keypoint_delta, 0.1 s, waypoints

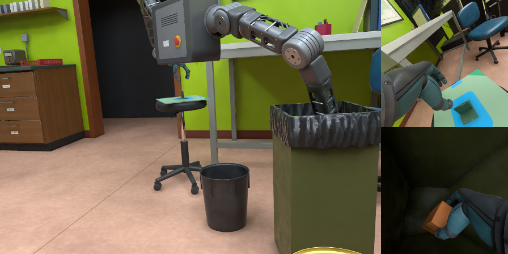R 485 506 1146, 37 88 -28, -72 47 51, 56, tips 15 11 125, 20 82 125, 4 82 125, -13 82 121. L -56 97 2070, 17 98 4, -94 17 -29, 45, tips 15 -17 124, 21 -77 125, 3 -77 125, -12 -77 121. Base. Camera 792, -1 20 98, 100 7 0

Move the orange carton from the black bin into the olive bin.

R503570500487510511507494497t500512499i501492499m500496499r500498500 L499501499496500499505499502t500500500i499499500m500500500r500501500 B500500500
